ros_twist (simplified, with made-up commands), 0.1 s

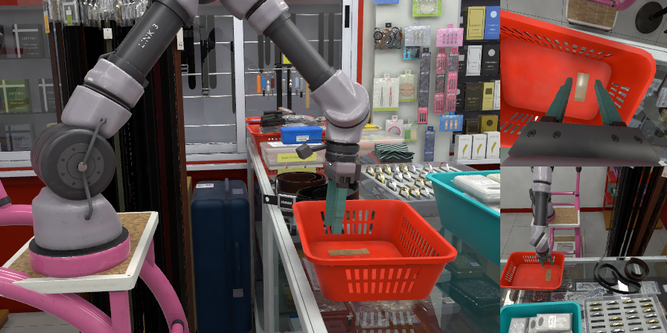R 718 -15 69, -10 -1 -99, -9 100 0, 44. Camera 496 -1013 419, 5 98 -22, 100 -6 -2

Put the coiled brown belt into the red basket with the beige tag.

twist: {linear: {x: -0.011, y: 0.064, z: 0.193}, angular: {x: 0.01, y: -0.02, z: 0.69}}
gripper: {position: 0.044}
